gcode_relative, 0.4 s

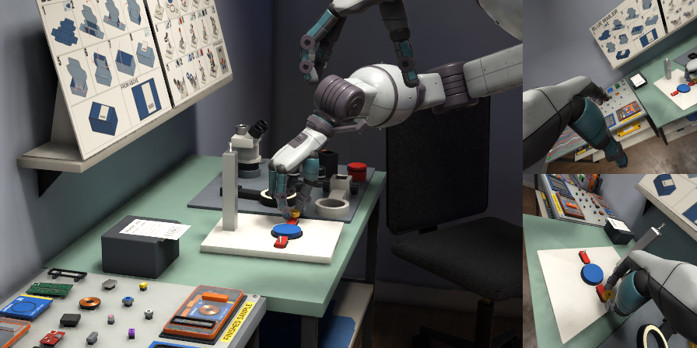R 744 6 50, 0 0 -100, 79 62 0, 6, tips 14 39 153, 30 77 156, 9 55 88. L 567 445 426, 0 0 -100, -100 0 0, 119, tips 22 14 152, 30 -130 154, 6 -130 154. Base. Camera 436 1715 662, 21 -93 -30, -98 -22 1

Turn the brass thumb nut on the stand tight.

T1 G91 G1 X0.0 Y0.0 Z0.0 A0.0 B0.0 C0.0 S6.6
T1 M100 (thumb) 0.1 -10.6 1.0
T1 M100 (index) -3.6 11.4 2.1
